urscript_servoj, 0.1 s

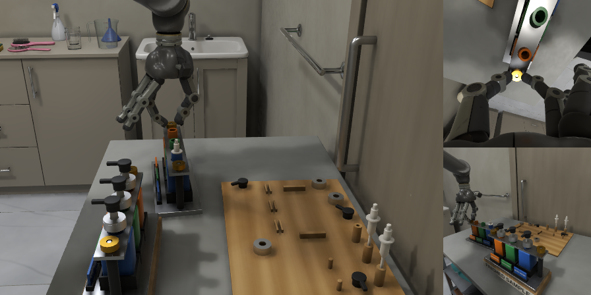R joints -93 52 -57 96 26 74 143, 395 457 134, -1 -5 -100, -78 -62 4, 17, tips 0 -22 175, 30 114 165, 0 18 177, -30 115 165. Torso joints 833. Camera 748 -539 537, -20 89 -42, 98 22 0
servoj([-1.6297, 0.9087, -0.9973, 1.6712, 0.4542, 1.2830, 2.4905])
rq_move(227)
set_thumb([0.000, -0.022, 0.175])
set_index([0.030, 0.114, 0.165])
set_middle([0.000, 0.018, 0.177])
set_ring([-0.030, 0.115, 0.165])
set_torso([0.833])

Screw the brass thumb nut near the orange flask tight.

servoj([-1.6175, 0.8939, -0.9793, 1.6688, 0.4322, 1.2810, 2.4331])
rq_move(251)
set_thumb([0.000, -0.020, 0.174])
set_middle([0.000, 0.016, 0.176])
set_ring([-0.030, 0.117, 0.164])
